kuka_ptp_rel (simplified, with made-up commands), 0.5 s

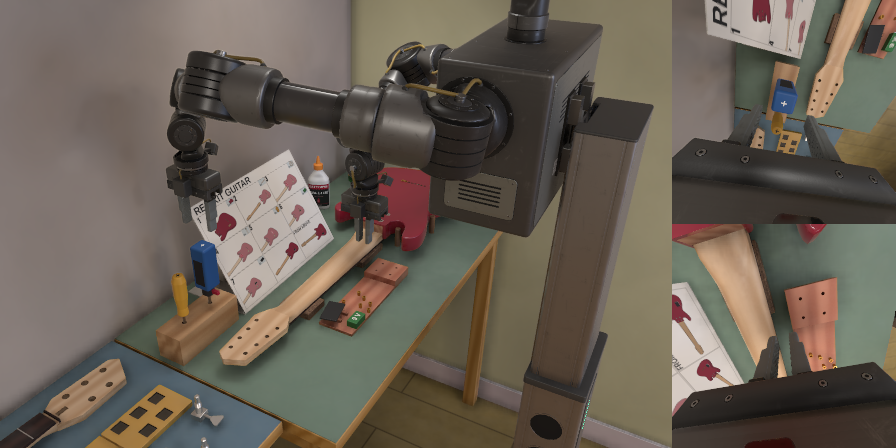R joints 75 21 -113 101 -64 -19 79, 434 -162 112, 0 0 -100, -100 1 0, 16. L joints 98 15 -119 67 -68 17 52, 635 210 286, 0 0 -100, -100 2 0, 60. Torso joints 939. Base. Camera -228 1084 951, 45 -75 -49, -86 -51 -1

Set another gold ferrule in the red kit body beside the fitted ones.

R: PTP_REL {A1 -5.90, A2 -16.32, A3 1.09, A4 -12.37, A5 -1.51, A6 -1.30, A7 5.10}
L: PTP_REL {A1 0.01, A2 -0.07, A3 0.00, A4 -0.04, A5 -0.03, A6 0.01, A7 0.03}
